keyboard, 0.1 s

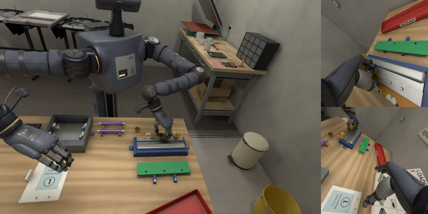R -279 473 295, 0 100 0, 100 0 -8, 96, tips 15 -12 123, 21 106 124, 4 106 125, -13 107 122, -28 104 102. L 83 603 543, 0 100 -1, -85 0 53, 19, tips 15 -29 124, 23 -63 125, 6 -64 125, -10 -43 56, -22 -42 50. Base. Camera 670, 8 61 78, 99 -13 0

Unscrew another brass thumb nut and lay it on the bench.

L> q11 x14
